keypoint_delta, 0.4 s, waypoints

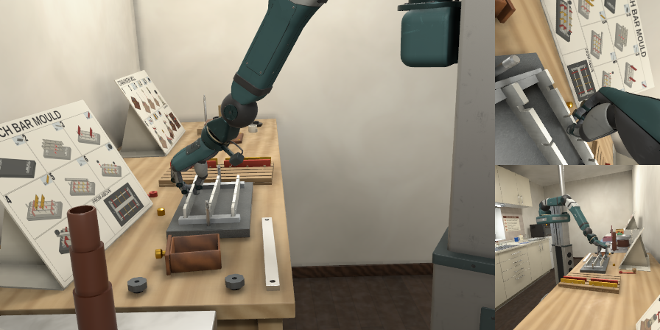R -144 352 1113, -3 90 43, -100 -2 -2, 1, tips 16 40 125, 22 56 126, 4 55 125. Base. Camera 412, -1 26 97, 100 5 0

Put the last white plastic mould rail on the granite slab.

R500504499496499501505499501t501517493i499489496m500494497
